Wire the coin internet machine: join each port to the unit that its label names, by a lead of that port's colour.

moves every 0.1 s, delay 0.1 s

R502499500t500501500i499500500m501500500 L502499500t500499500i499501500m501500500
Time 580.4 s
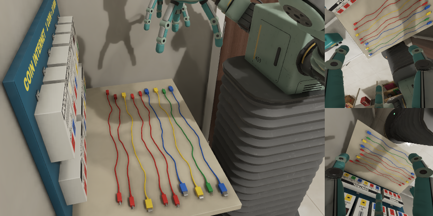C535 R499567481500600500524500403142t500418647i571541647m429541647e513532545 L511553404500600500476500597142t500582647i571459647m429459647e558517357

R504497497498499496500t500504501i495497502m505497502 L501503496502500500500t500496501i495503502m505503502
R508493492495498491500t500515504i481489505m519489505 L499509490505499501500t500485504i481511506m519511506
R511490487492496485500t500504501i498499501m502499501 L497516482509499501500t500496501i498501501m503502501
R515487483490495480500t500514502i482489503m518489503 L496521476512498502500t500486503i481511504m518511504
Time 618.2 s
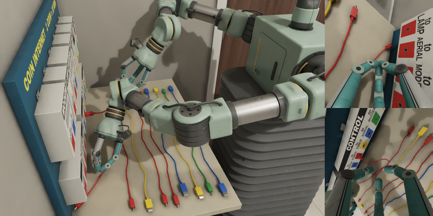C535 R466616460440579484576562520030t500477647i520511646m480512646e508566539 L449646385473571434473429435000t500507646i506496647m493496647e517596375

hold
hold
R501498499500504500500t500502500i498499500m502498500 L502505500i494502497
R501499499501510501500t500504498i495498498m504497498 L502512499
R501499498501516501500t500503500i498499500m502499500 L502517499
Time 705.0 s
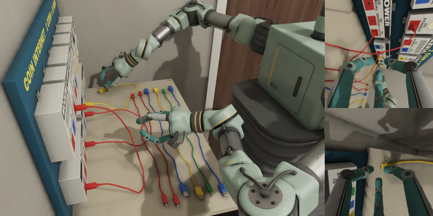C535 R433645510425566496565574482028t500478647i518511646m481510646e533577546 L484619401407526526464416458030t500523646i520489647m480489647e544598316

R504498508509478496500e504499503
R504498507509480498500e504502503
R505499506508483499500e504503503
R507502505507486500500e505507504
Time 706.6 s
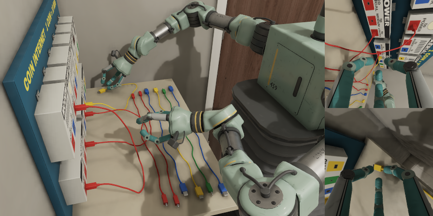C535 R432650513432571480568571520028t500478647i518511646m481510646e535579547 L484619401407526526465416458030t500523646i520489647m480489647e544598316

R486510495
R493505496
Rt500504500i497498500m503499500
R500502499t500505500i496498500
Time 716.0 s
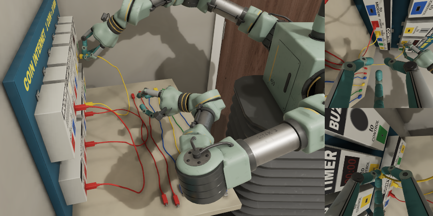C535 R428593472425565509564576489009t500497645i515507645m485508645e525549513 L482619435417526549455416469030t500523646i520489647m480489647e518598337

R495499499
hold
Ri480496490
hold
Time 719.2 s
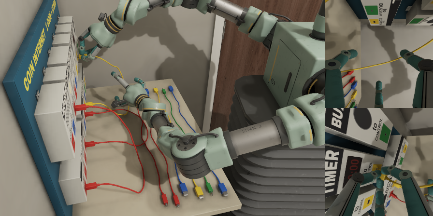C535 R426592471425565509565576489008t500498644i514506645m486511644e524550511 L457630479445503583457413475110t500563647i554468646m445469647e517615366

Ri480499491
hold
Rt500501499m517489490
hold
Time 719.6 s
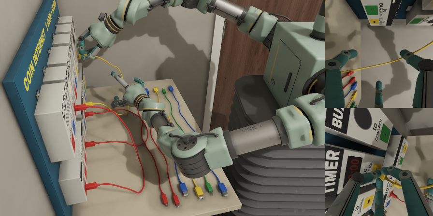C535 R426592471425565509564576489007t500498644i513506644m486511644e524549511 L457630479445503583457413475110t500563647i554468646m445469647e517615367

Rm517488490
L501498501
L500498501
hold
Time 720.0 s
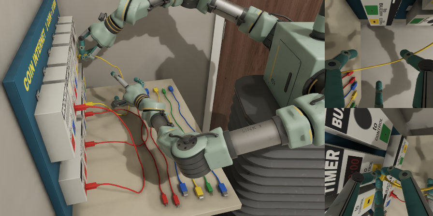C535 R426592471425565509564576489007t500498644i513506644m485509644e524549511 L457630479445503583457413475110t500563647i554468646m445469647e517615367

L500498501
hold
hold
hold
R498500503500499500500 L495499508
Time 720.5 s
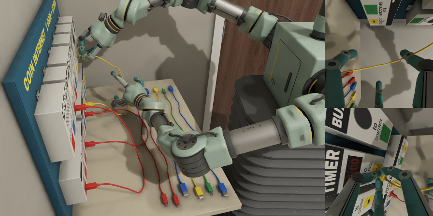C535 R426592471425565509564576489007t500498644i513506644m485509644e524549511 L457630479445503583457413475110t500563647i554468646m445469647e517615367

R498500503500496500500 L489500517
R498500504500494500500 L484500526
R498500505500493501500 L481501529
R498500505500493501500i482499491 L481501531
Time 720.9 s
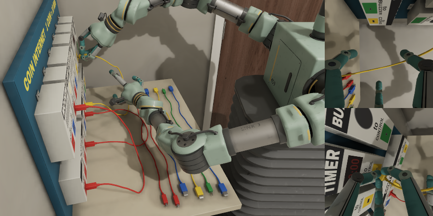C535 R426592471425566506565576491007t500498644i513507644m485509644e524550512 L454630483445503583457413475110t500563647i554468646m445469647e518616372

R498500505501493501500m518489490 L481501530
R498499504501493501500 L486499529
R498499504501493500500 L492496526
R498500504500493500500 L505490520
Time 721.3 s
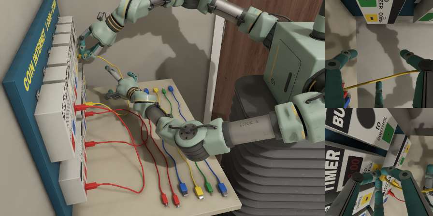C535 R426592471424565500565576497007t500498644i513507644m484509644e525551516 L448630493445503583457413475110t500563647i554469646m445469647e521620386

R498500505500494500500 L516485512
R498499504500495501500 L525480505
R498499503 L528479498
L529478495
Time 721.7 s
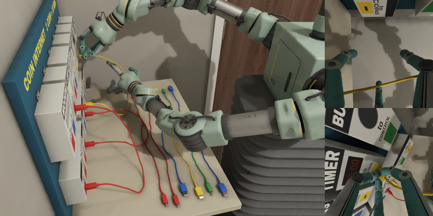C535 R426592472425565495565576501007t500498644i512507644m484509644e526553518 L450627498445503583457413474110t500563647i554468646m445469647e519615389

L527478493
L519481489
L508485485
L501490486
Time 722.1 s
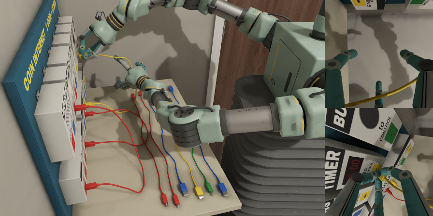C535 R426592472424565493565576503007t500498644i512507644m484509644e526553519 L458620497444503583457413474110t500563647i554468646m445469647e515605383

hold
hold
hold
hold
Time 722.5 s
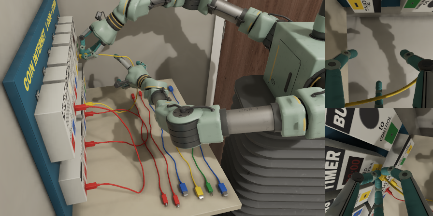C535 R426592472424565493565576503007t500498644i512507644m484509644e526553519 L458618494444503583457413475110t500563647i554468646m445469647e514602379

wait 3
L500499498
hold
hold
L501499499
Rt499501500
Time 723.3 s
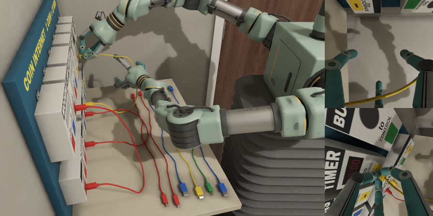C535 R426592472424565493565576503007t500498644i512507644m484509644e526553519 L458618493444503583457413475110t500563647i554468646m445469647e514602379

Rt499501500
Rt499502500i483499492
hold
Rt499502499i481498491m519489489
Rt499502499i480498490m520488488
R498500501t499502499
Rt499502499
Rt499502499
R497500501t499502499
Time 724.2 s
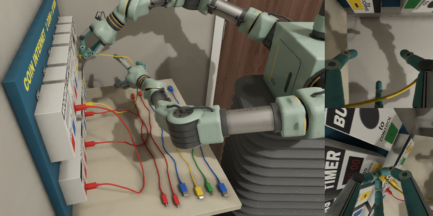C535 R426592472424565493565576503007t500498644i512507644m484509644e526553519 L458618493445503583457413475110t500563647i554468646m445469647e514602379

Rt499502499m521488488
Rt499502499
Rt499502499
Rt499502499
Rt499502499m521488487
Rt499502499
Rt499502499
Rt499502499m521489487
R498501501t499502499
R499501501t499502499
R500501500500500500500t499502499
R500501500500499500500t499502499e499500498
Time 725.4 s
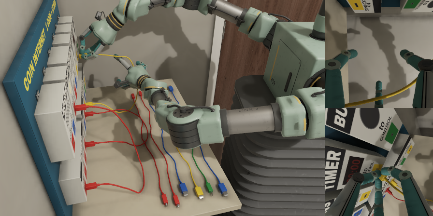C535 R426592472424565493565576503007t500498644i512507644m484509644e526553519 L458618493445503583457413475110t500563647i554468646m445469647e514602379

Rt499502499
R500501500501499500500t499502499
R500500499501499500500t499502499
R499500499t499502499
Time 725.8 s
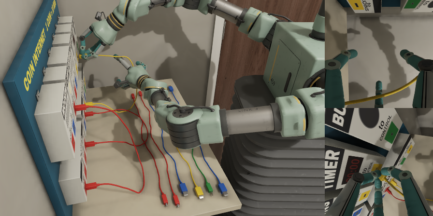C535 R426592472424565492565576503007t500498644i512507644m484508644e526553519 L458618493445503583457413475110t500563647i554468646m445469647e514602379

R498500499t499502499
R497500500t499502499
Rt499502499i481496490m522491488
Rt499502499
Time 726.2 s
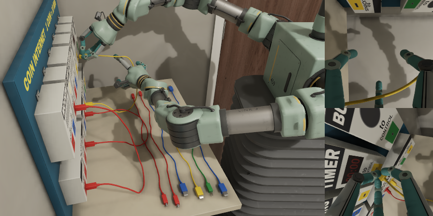C535 R426593471425565492565576504007t500498644i512507644m484507644e526553519 L458618493445503583457413475110t500563647i554468646m445469647e514602379

Rt499502499
Rt499502499
Rt499502499
Rt499502499
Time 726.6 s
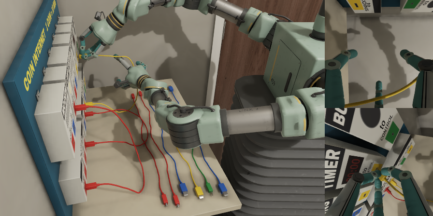C535 R426592471425565492565576504007t500498644i512507644m484508644e526553519 L458618493445503583457413475110t500563647i554468646m445469647e514602379

Rt499502499m522491487
R498500500t499502499
R499500500t499502499i480496489
Rt499502499m522492488
R500500500t499502499
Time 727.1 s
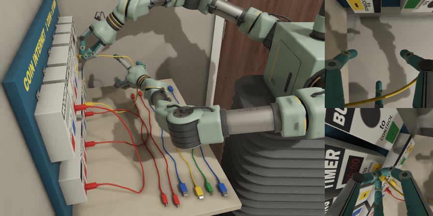C535 R426592471425565492565576504007t500498644i512507644m484508644e526553519 L458618493445503583457413475110t500563647i554468646m445469647e514602379

Rt499502499
R500500499t499502499
Rt499502499
Rt499502499
Rt499502499
Rt499502499
Rt499502499m523493488
Rt499502499
Rt498502499i480495489m526491485
R500499500500499500500t498505497i476493485m529489481
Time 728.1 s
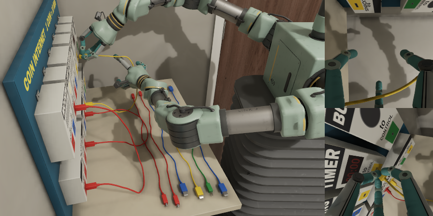C535 R426592471425565492565576504007t500498644i512507644m484508644e526553519 L458618493445503583457413475110t500563647i554468646m445469647e514602379

R499499500500497500500t498505497
R498500500500495501500t498505497m527490483
R498500501499494502500t498504498
R498500501499495503500t498504498
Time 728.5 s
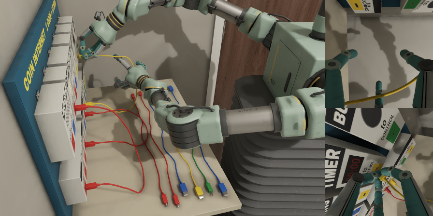C535 R426592471425565490565576506006t500499644i512507644m484508644e527553520 L458618493445503583457413475110t500563647i554468646m445469647e514602379

R498501501499495504500t498504498
R498501500499499504500t498504498
R498501498500503503500t498504498
R498500498500506500500t498504498m528490483
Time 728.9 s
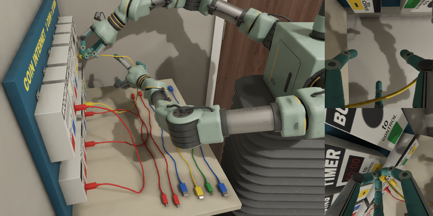C535 R426592472423562486562578508006t500499644i512507644m484508644e527555522 L458618493445503583457413475110t500563647i554468646m445469647e514602379

R497499497502506496500t498504498
R497499498502502495500t498504498
R497499499502498495500t498503498
R497500501501496498500t498503498
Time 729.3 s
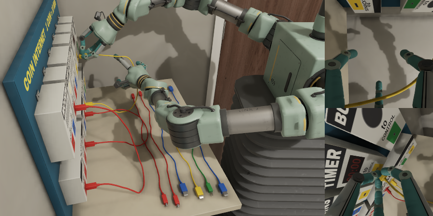C535 R426592471424565490565576506006t500499644i512507644m484508644e527554520 L458618493445503583457413475110t500563647i554468646m445469647e514602379

R498501500499496502500t498503498m528490483
R498501500499498503500t498503499
Rt498503499
R498501499t498503499
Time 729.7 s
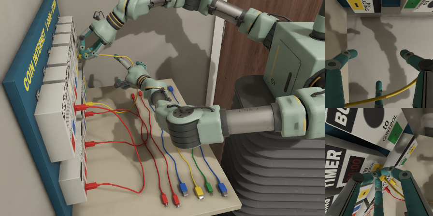C535 R426592472425564487564576508006t500499644i512507644m484508644e527554521 L458618493445503583457413475110t500563647i554468646m445469647e514602379

R498501499t498503498i475494485
Rt498503498
Rt498503498
Rt498503499
Rt498503499i476494485m527490483
R499501499500500502500t498503499i476494486m527491484 L500497499
R500501499499500503500t498503498i477495486m526491484 L499495498
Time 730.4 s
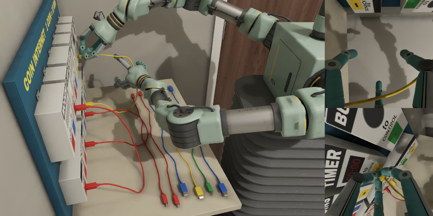C535 R426592472424564486564577508006t500499644i512507644m484508644e527555521 L458618493445503583457413475110t500563647i554468646m445469647e514602379

R501502499499500504500t498502499i477495487 L499493498
R501502499499500505500t498502499m526491485 L499492498
R501501499499500505500t498502499
R501501499t498503499m525491485
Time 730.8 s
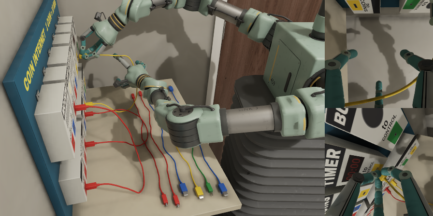C535 R426593472422561486561579508006t500498644i512507644m484508644e528555523 L458617493445503583457413475110t500563647i554468646m445469647e513601379

R501500499499500503500t498503498
Rt499502499i483494491m520492489 L500498499
R500500499499501502500t499501500i493498497m508497497
R500500499500501502500t500499500i500501500m500501500
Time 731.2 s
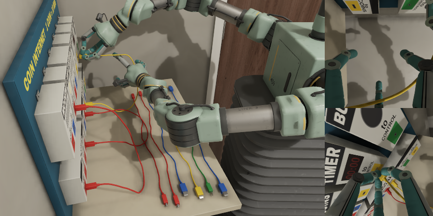C535 R426593472420559485558581507006t500498644i512507644m484508644e528556524 L458617493445503583457413475110t500563647i554468646m445469647e513601379

R500500499500500502500t500498500i501501500m498501500
R500500499500500502500t500496500i502502500m498501500
Rt500495501i503502500m497501500
Rt500484502i508505501m492505501
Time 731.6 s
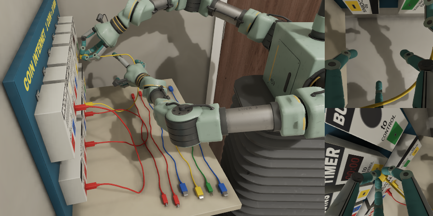C535 R426593472419557485557582507011t500496644i514508645m482509645e528557525 L457617493445503583457413475110t500563647i554468646m445469647e513601379

Rt500484501i508505501
Rt500488501i505503501m496503501
Rt500494501i500500501m501500501
Ri498499501m504499501
